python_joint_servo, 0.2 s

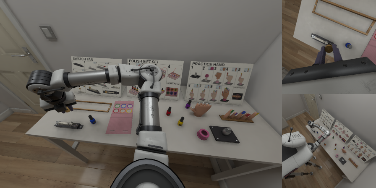R joints 1 107 -79 115 -89 81 79, 498 438 159, 19 31 -93, 63 -76 -12, 24. Torso joints 527. Base. Camera 253 13 546, 73 11 -67, 15 -99 0
arm.servo_j([0.010, 1.862, -1.377, 2.000, -1.545, 1.421, 1.374])
arm.gripper.move(0.024)
torso.move(0.527)
base.move(0.000, 0.000, 0.000)

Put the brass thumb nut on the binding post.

arm.servo_j([-0.182, 1.861, -1.437, 1.758, -1.468, 1.476, 1.272])
arm.gripper.move(0.000)
